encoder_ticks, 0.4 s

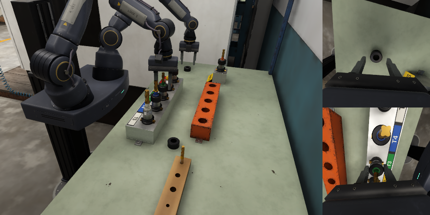R joints -78 61 -69 102 41 63 75, 402 0 967, 0 -1 -100, -98 -22 0, 42. L joints 30 27 -7 94 -18 48 73, 405 478 902, 0 0 -100, 99 14 0, 61. Torso joints 529. Base. Camera 648 -771 1369, -26 81 -53, 95 32 1
1163,2744,1266,3206,2515,2764,2896,42,2389,2360,1969,3119,1845,2596,2879,61,529,0,0,2048

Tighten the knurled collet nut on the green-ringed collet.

1147,2783,1223,3205,2561,2794,3060,31,2389,2360,1969,3118,1846,2597,2879,61,528,0,0,2048
